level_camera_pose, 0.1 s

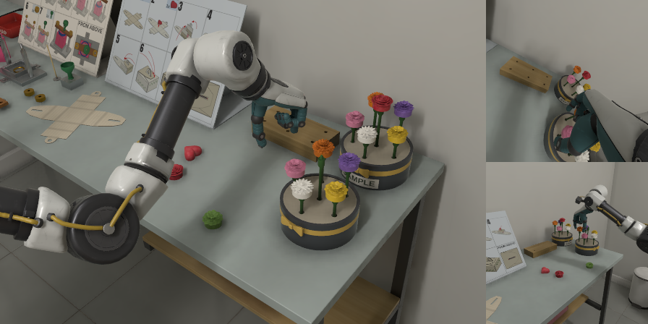R 36 555 801, 1 100 0, 84 -1 54, 37, tips 15 11 124, 15 83 125, 6 44 75, -10 40 66, -22 39 60. Base. Camera 725, -3 61 79, 100 5 0
R509639450501600500584499554037t500500500i500500500m500500500r500500500l500500500 B500500500

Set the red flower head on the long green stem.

R497644456500600500584500555037r499500500l501500500
